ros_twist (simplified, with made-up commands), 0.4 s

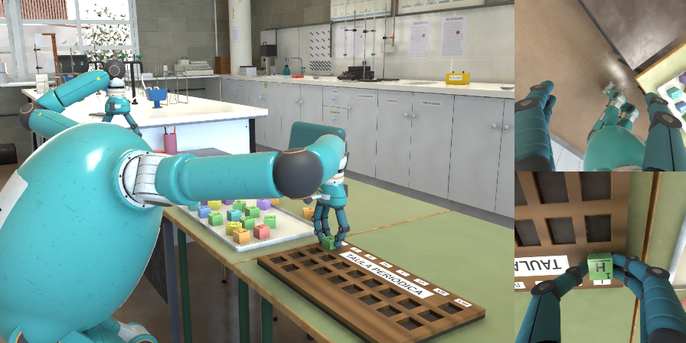R 496 -333 801, 1 0 -100, 6 100 0, 31, tips 0 -24 146, 12 24 147, -12 24 147. L 221 462 979, -1 1 -100, 69 -72 -1, 126, tips 0 75 145, 12 -74 147, -12 -74 147. Base. Camera -268 -1229 1251, 51 83 -23, 85 -53 -2

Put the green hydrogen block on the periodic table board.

right_twist: {linear: {x: 0.000, y: 0.000, z: 0.000}, angular: {x: 0.00, y: 0.00, z: 0.00}}
right_gripper: {position: 0.039}
right_thumb: {thumb_x: 0.000, thumb_y: -0.016, thumb_z: -0.001}
right_index: {index_x: 0.000, index_y: 0.015, index_z: -0.001}
right_middle: {middle_x: 0.000, middle_y: 0.015, middle_z: -0.001}
left_twist: {linear: {x: 0.000, y: 0.000, z: 0.000}, angular: {x: 0.00, y: 0.00, z: 0.00}}
left_gripper: {position: 0.126}
left_thumb: {thumb_x: 0.000, thumb_y: 0.000, thumb_z: 0.000}
left_index: {index_x: 0.000, index_y: 0.000, index_z: 0.000}
left_middle: {middle_x: 0.000, middle_y: 0.000, middle_z: 0.000}
cmd_vel: {linear: {x: 0.000, y: 0.000}, angular: {z: 0.000}}
